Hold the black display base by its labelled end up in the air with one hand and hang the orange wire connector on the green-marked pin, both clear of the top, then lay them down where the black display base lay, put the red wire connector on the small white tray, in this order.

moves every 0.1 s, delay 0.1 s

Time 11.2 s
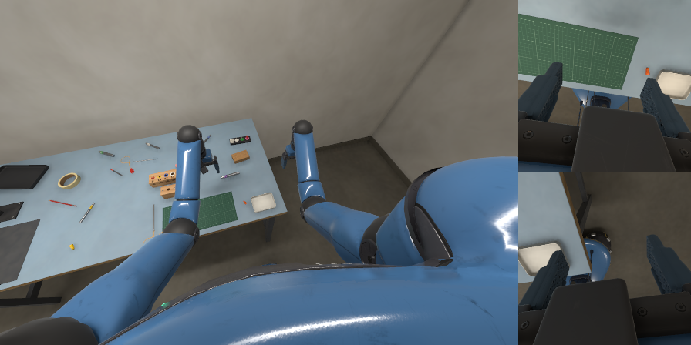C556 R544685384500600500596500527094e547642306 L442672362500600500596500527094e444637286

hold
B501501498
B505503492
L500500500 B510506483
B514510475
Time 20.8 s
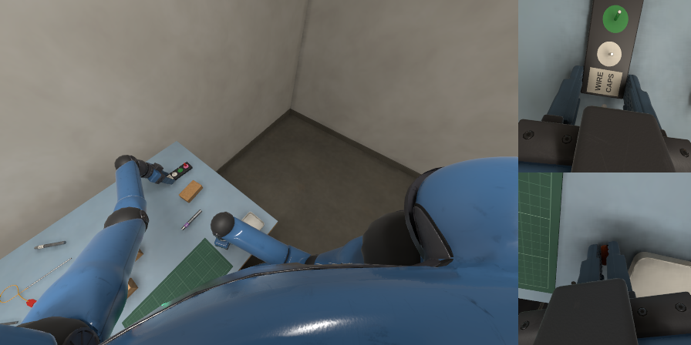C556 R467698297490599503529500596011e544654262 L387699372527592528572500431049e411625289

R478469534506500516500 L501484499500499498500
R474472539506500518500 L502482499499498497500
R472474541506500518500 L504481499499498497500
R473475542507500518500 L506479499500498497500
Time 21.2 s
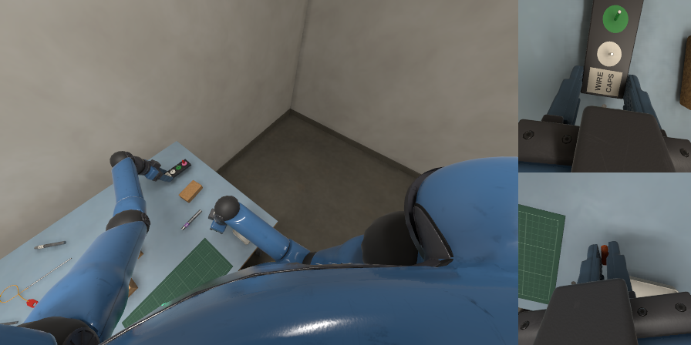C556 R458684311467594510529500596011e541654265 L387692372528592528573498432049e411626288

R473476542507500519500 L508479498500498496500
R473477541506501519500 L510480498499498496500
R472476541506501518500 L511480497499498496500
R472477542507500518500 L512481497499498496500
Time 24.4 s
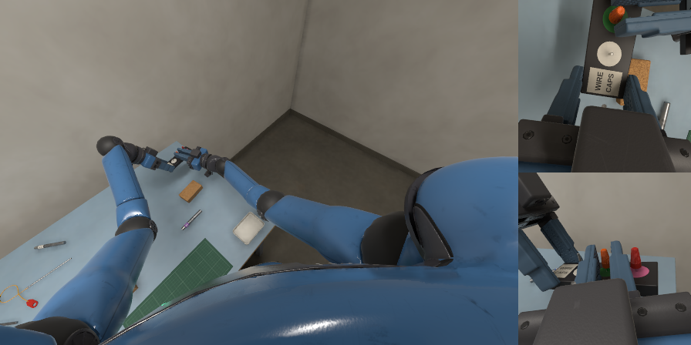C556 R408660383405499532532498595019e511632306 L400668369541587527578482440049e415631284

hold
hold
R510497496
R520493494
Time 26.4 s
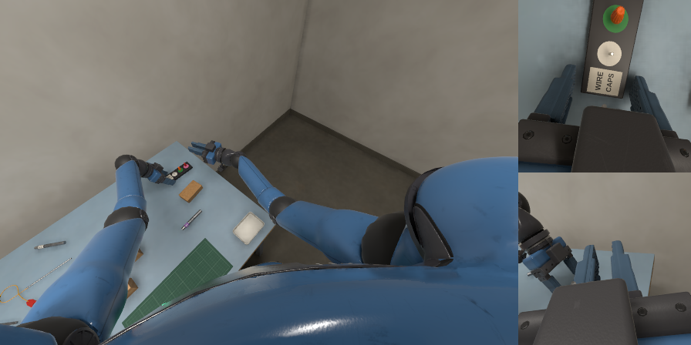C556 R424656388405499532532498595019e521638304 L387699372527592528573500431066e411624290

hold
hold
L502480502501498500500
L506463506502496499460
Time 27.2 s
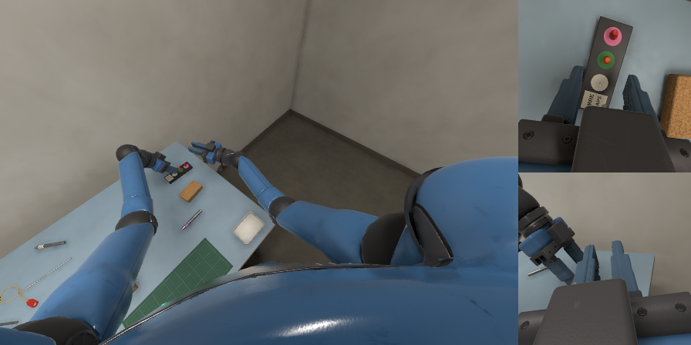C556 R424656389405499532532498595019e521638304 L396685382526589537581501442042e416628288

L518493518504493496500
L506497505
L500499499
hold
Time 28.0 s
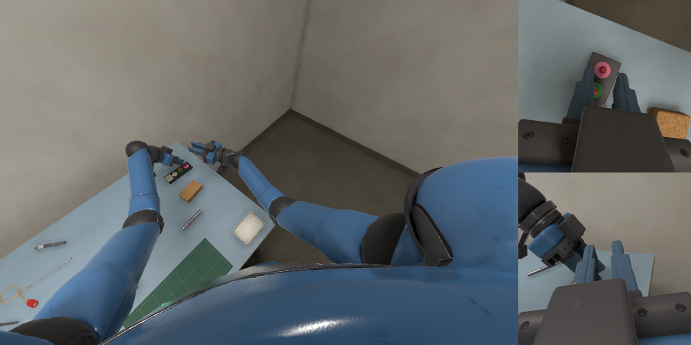C556 R424656388405499532532498595019e521638304 L402683388526586544586500449025e419629289

L506518510
L503518504500500501500
L500516500
L500512499
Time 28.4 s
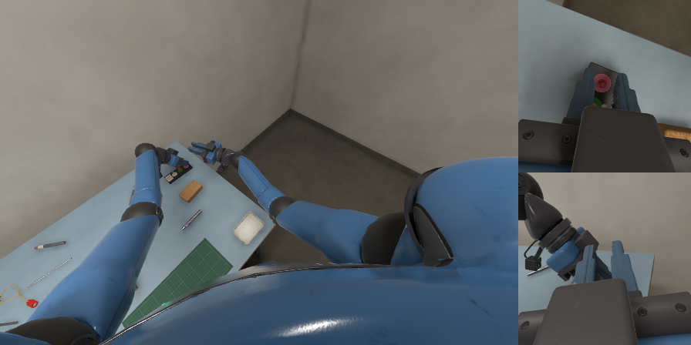C556 R424656388405499532532498595019e521638304 L405691392526586543586500449025e420625293

L500506499
L500502500
hold
L500499500500500500475
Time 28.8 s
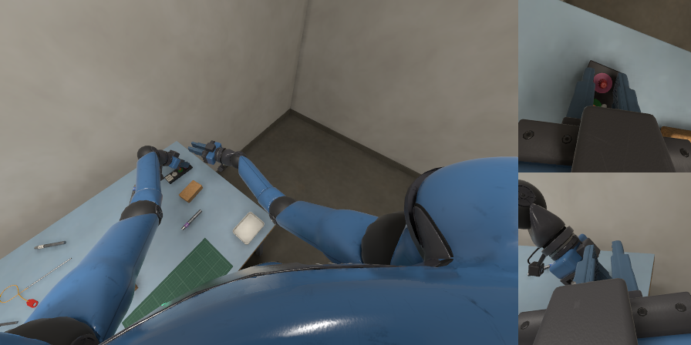C556 R424656388405499532532498595019e521638304 L405694392526586544586500449025e419624294

hold
hold
hold
hold
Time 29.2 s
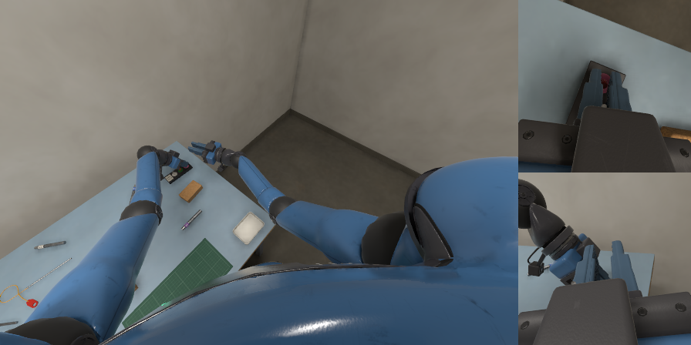C556 R424656388405499532532498595019e521638304 L405694392526586544586500449010e419624294

hold
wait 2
L500487500
L502476498
L512476488
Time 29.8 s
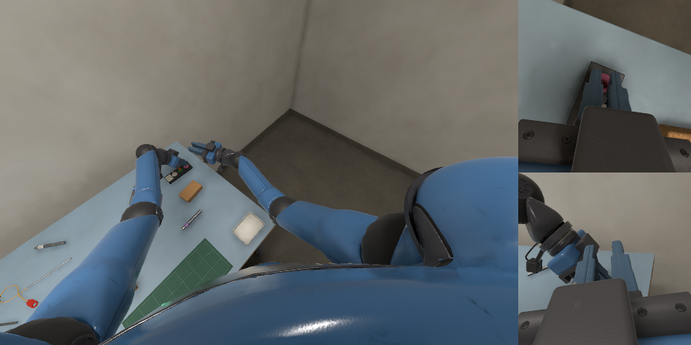C556 R424656388405499532532498595019e521638304 L405690392525586544586500449010e420625293

L523482477
L531488469
L536492465
L537495463500501499500
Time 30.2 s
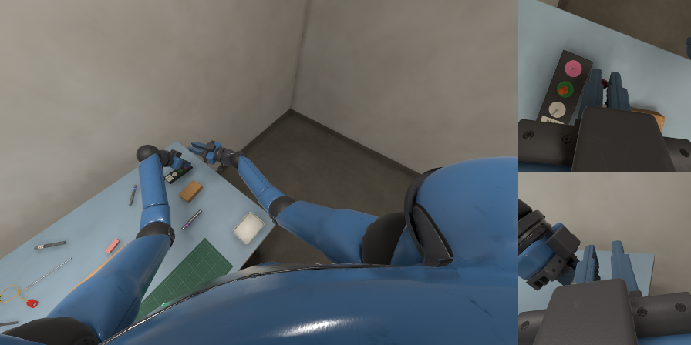C556 R424656388405499532532498595019e521638304 L417682379525586544586501449010e429640278

L537497463
L537498463
L537498463
L537499463
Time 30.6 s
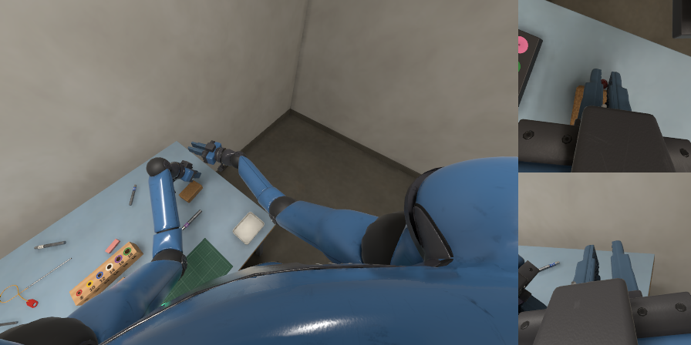C556 R424656388405499532532498595019e521638304 L431681365526586544586501449010e435647266

L537499463499501500500
L537500463
L537500463500501499500
L537500463
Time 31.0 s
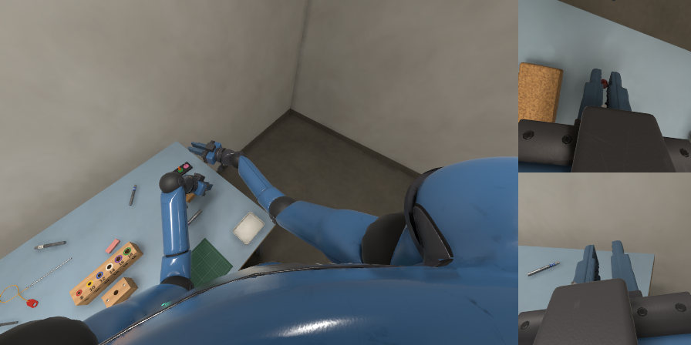C556 R424656388405499532532498595019e521638304 L447681349526586543586501448010e442653250

L537500464
L536501464500501500500
L536502463
L536502464
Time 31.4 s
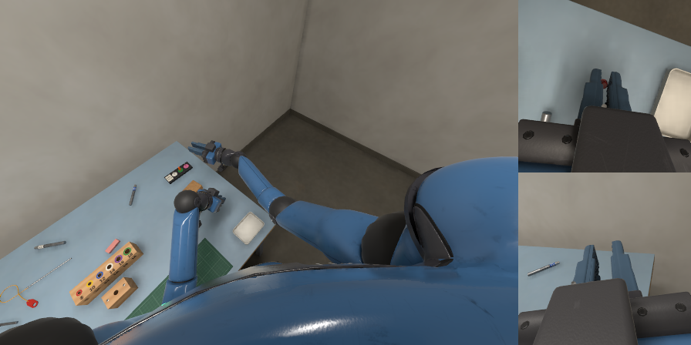C556 R424656388405499532532498595019e521638304 L463681332526586543585501448010e445655233

L536502464500501499500
L536504464
L536505464
L532509468
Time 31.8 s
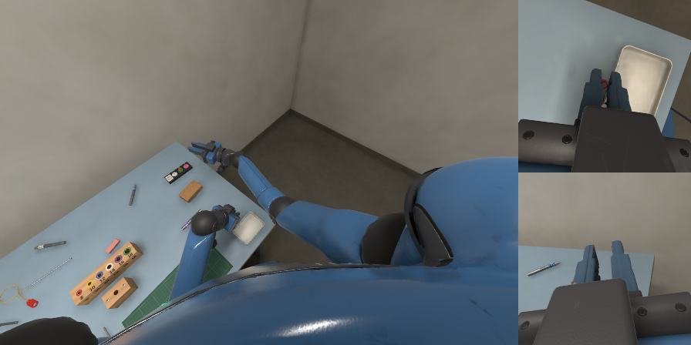C556 R424656388405499532532498595019e521638304 L481683314526586543585501447010e440653216

L526514473
L516511484
L506504494
L501501499499501500500
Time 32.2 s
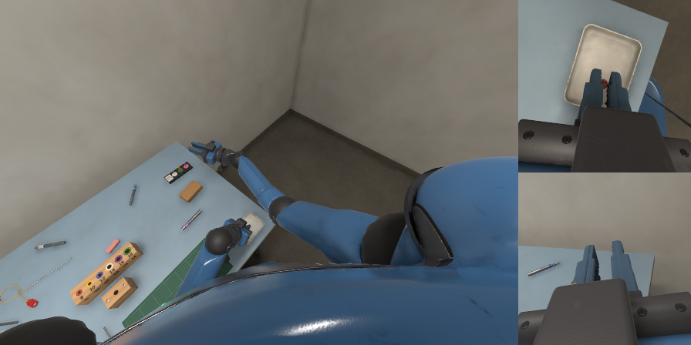C556 R424656389405499532532498595019e521638304 L488687307527586543585500447010e435652212

hold
hold
L504509508
L508519514
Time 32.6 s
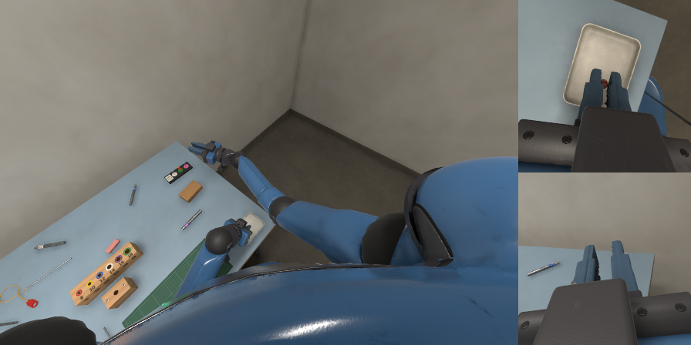C556 R424656389405499532532498595019e521638304 L489689308527587542584500446010e436652214

L507520511
L503518504
L500514500
L499510498501500500518
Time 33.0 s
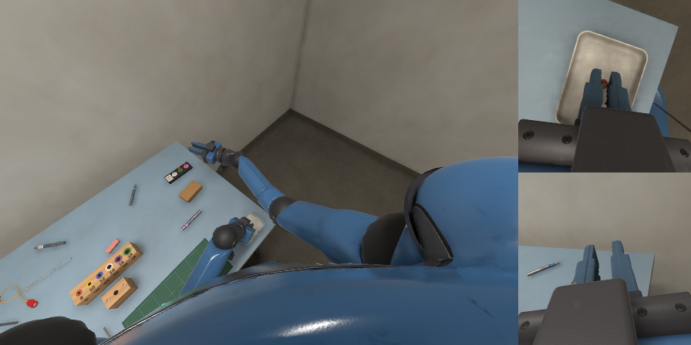C556 R424656388405499532532498595019e521638304 L491696310527587542584500446010e437653216

L500505499
hold
hold
hold
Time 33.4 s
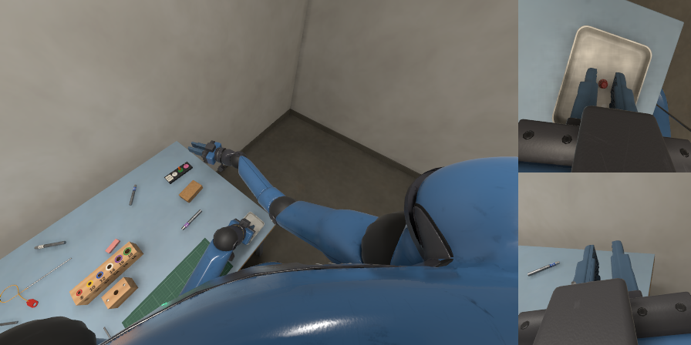C556 R424656388405499532532498595019e521638304 L491698311527586543584500446028e436653215

hold
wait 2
R500499500500500500540 L500489500
R500499500500500500540 L500478499500500500540
R500500500500500500540 L501473497500500500540
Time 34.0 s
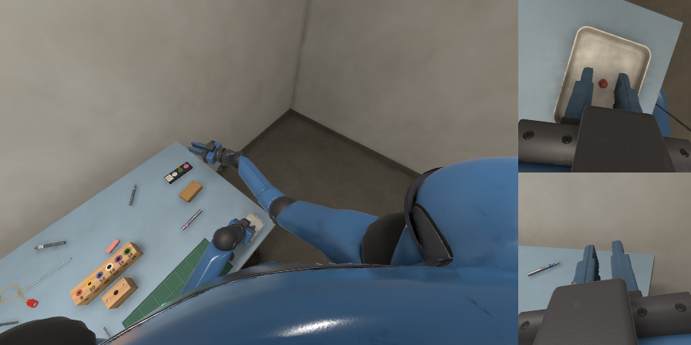C556 R424656388405499532532498595019e521638304 L491696311527586543584500446028e437653215

R500500500500500500540 L502472493499500500540
R500499500500500500540 L502473486499500500540
R500499500500500500540 L503476481500500500540
R500500499500500500537 L504480479500500500540
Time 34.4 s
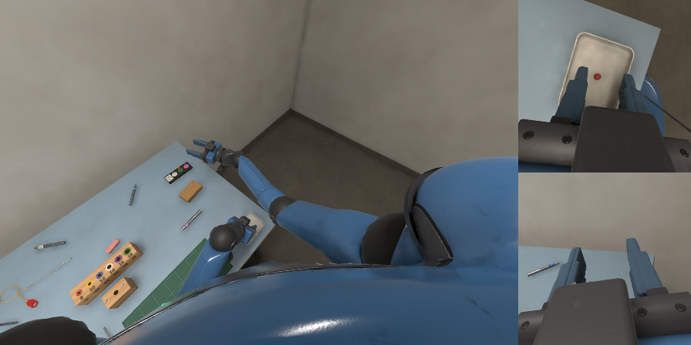C556 R423656389405499532532498595059e521638304 L491683306527586543584500446053e435652214

L503482481500500500533
L502489489
L501497496
hold
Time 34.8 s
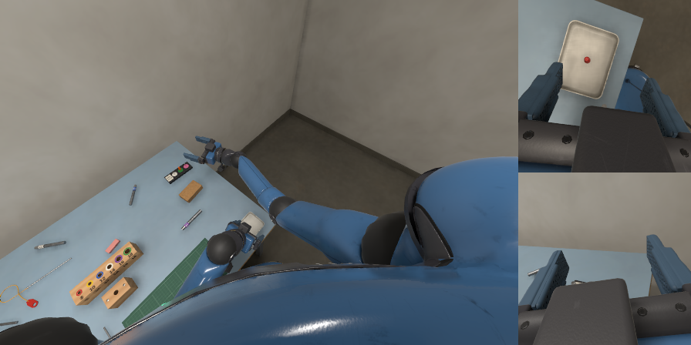C556 R424656388405499532532498595094e521638304 L493677299527586543584500446094e432652213

hold
hold
hold
hold
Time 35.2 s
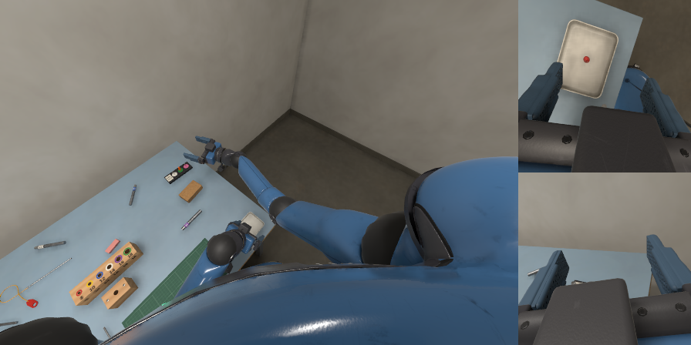C556 R424656388405499532532498595094e521638304 L493677299527586543584500446094e432652213

hold
hold
hold
hold
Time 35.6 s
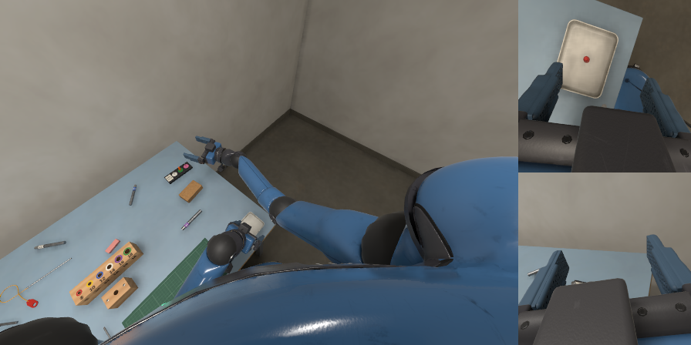C556 R424656388405499532532498595094e521638304 L493677299527586543584500446094e432652213

hold
hold
hold
hold
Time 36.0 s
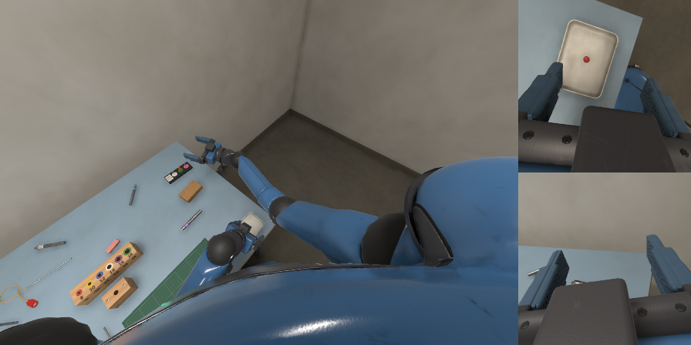C556 R424656388405499532532498595094e521638304 L493677299527586543584500446094e432652213

done
